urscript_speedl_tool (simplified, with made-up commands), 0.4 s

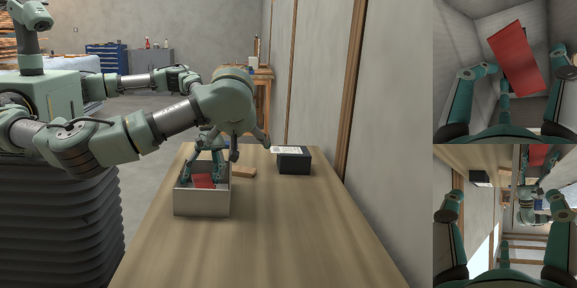R 53 232 824, 12 50 86, -85 -40 35, 142, tips 0 -82 147, 71 41 147, -71 41 147. L -11 442 993, 6 95 -31, -98 -1 -21, 72, tips 0 88 144, 19 -12 146, -18 -12 147. Base. Camera 503, 0 31 95, 100 -1 0

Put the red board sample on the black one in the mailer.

right: speedl(in_tool([0.000, 0.000, 0.000, 0.00, 0.00, 0.00]), a=5)
right: rq_move(34)
right: set_thumb([0.000, 0.030, 0.000])
right: set_index([-0.025, -0.015, 0.000])
right: set_middle([0.025, -0.015, 0.000])
left: speedl(in_tool([0.016, -0.001, -0.049, 0.00, 0.00, 0.00]), a=5)
left: rq_move(119)
left: set_thumb([0.000, 0.000, 0.000])
left: set_index([0.000, 0.000, 0.000])
left: set_middle([-0.003, -0.004, -0.002])
set_base([0.000, 0.000, 0.000])
